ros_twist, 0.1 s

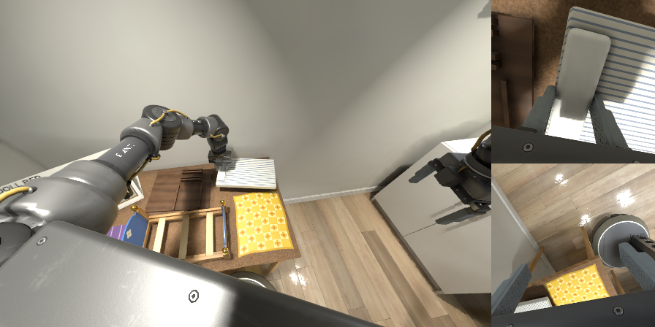R 450 -397 423, 0 0 -100, -98 -18 0, 110. L 619 282 116, 0 0 -100, 22 -98 0, 43. Base. Camera 125 20 817, 62 16 -77, 26 -97 0

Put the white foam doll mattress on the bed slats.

right_twist: {linear: {x: 0.000, y: 0.000, z: 0.000}, angular: {x: 0.00, y: 0.00, z: 0.00}}
right_gripper: {position: 0.110}
left_twist: {linear: {x: -0.115, y: -0.041, z: 0.187}, angular: {x: 0.00, y: -0.04, z: 0.00}}
left_gripper: {position: 0.040}
cmd_vel: {linear: {x: 0.000, y: 0.000}, angular: {z: 0.00}}
